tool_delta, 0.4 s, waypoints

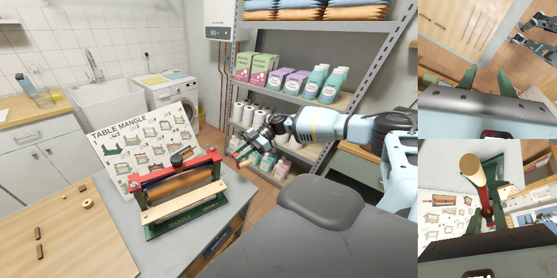R 110 426 455, -79 51 -34, 34 -9 -94, 25. L -419 260 -97, 0 100 0, 89 0 -45, 47. Base. Head -36 37. Camera 588, 0 60 80, 100 0 0

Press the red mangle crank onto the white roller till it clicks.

R564492514495481487491 L500500500 B500500500
